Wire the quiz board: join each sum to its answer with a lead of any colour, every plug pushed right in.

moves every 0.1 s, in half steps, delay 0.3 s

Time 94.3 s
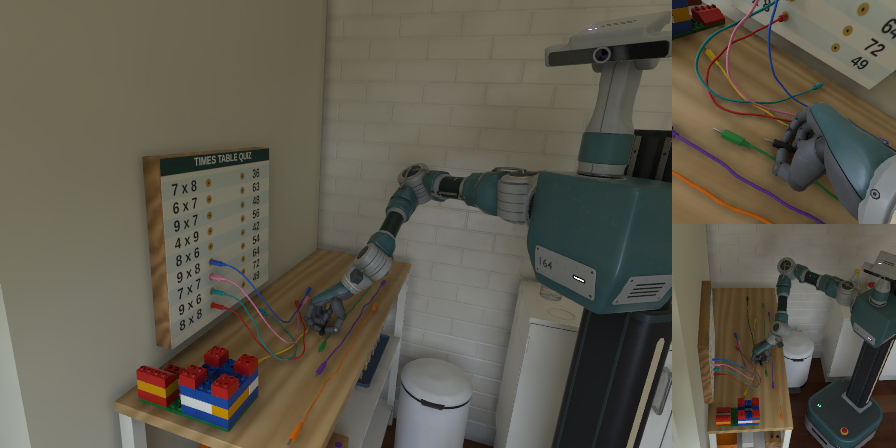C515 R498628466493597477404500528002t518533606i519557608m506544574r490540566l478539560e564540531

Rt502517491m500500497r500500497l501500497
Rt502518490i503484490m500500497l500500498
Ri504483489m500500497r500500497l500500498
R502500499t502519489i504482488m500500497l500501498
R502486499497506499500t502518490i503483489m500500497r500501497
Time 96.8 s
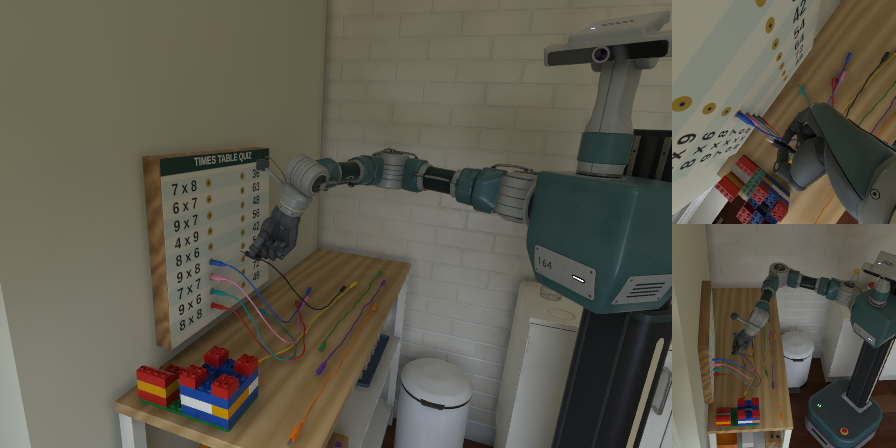C515 R456573448446568450504561579000t518535606i519555608m506545562r490543556l478542551e539529511

R467516510491516501500
R485510506t500506497i502493496
Rt499503498i501495497
Rt499503499i501496498m500500502r500500501l501500501
R502498499500500500500r500499502l501499502
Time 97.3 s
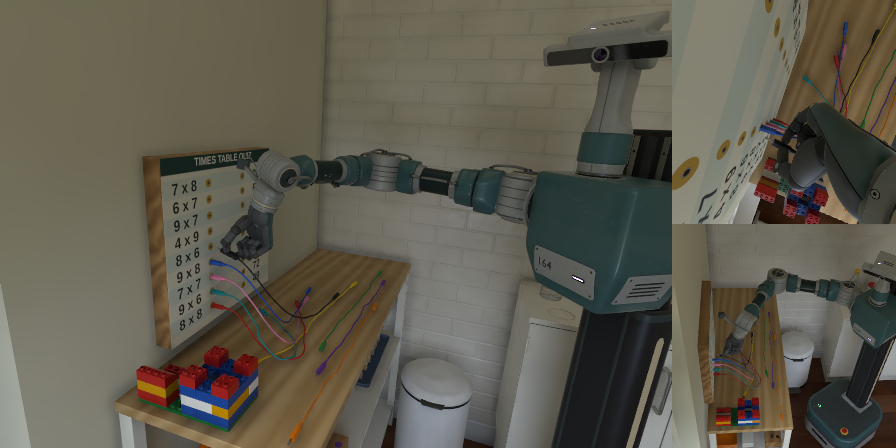C515 R443574450436563456524571567000t518535606i519555608m506545562r490543556l478542551e533529503

Rm500500503
hold
hold
hold
R495498503499506494500
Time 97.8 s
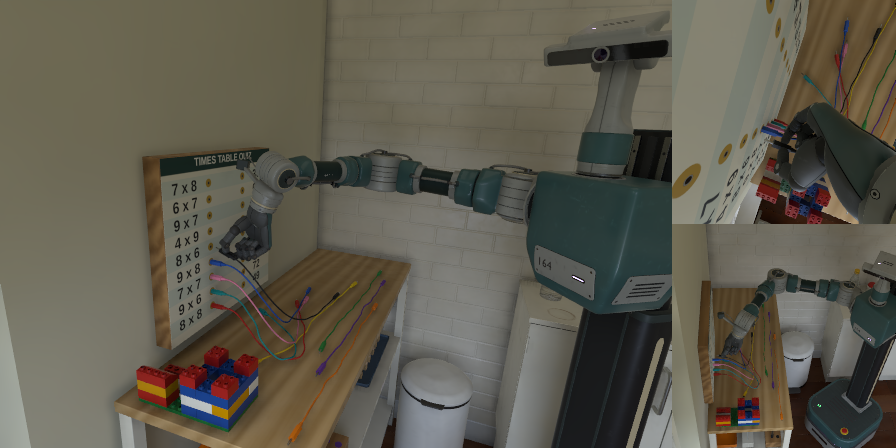C515 R443574450436563456524571567001t517534607i519555608m506545565r490542558l479541552e533529502

R488498507497510490500
R489498504498508492500
R492498502
R494496501
R496496500
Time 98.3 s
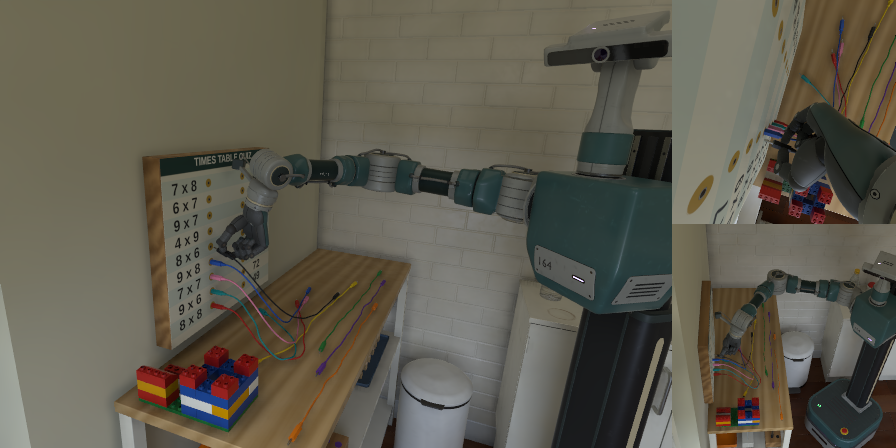C515 R441574451437565458530570564001t516534607i519555608m506545565r490542558l479541552e532529500

R498498501
R498498501
R499496503500502504500
R501494502501502506500
R502494503504502507500
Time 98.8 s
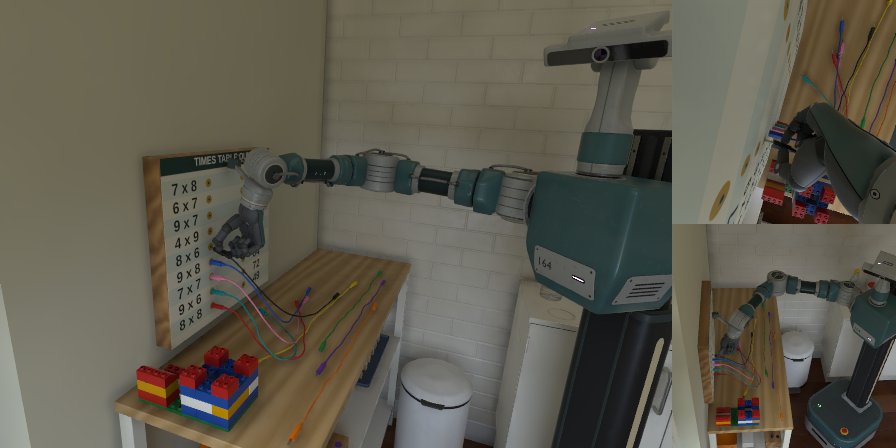C515 R440574452437566459531570564001t516534607i519555608m506545565r490542558l479541552e531529498

R502492503504502507500
R502492503502504508500
R502492503501502506500t501504498r500500501l500500501
Rt501503498
R502496499501500502500t502504498i501495497
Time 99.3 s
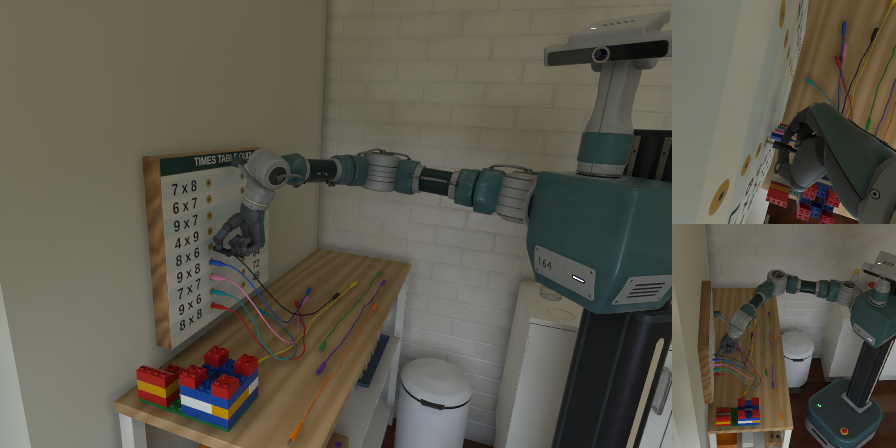C515 R439573453433563461529570565001t516534607i519555609m506545565r490542558l479541552e531529500

Rt502505497m500500499r500500499l500500499
R502498499t501506497i501494496m500500498r500501498
Rt501507497i501493496l500501498
Rt502512493i502488492m500500499l501500500
R500498500t503520488i504482486m500500501
